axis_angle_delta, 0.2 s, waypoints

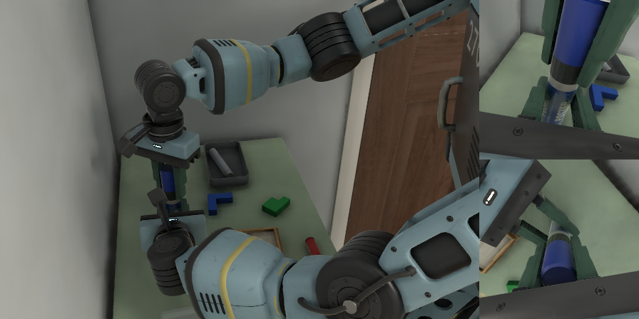R 541 -26 864, -1 1 -100, 97 -24 -1, 31. L 542 -32 816, 35 -90 -25, -93 -36 0, 30. Base. Camera 261 620 1405, 19 -80 -57, -98 -22 -1

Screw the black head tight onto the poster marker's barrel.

right position: -0.1 -0.1 -0.2; rotation: -0.16 0.69 -0.71 0.7; gripper: 6.0
left position: 0.1 -0.1 0.0; rotation: 0.00 0.00 1.00 1.0; gripper: 6.0
base: 0.0 0.0 0.0
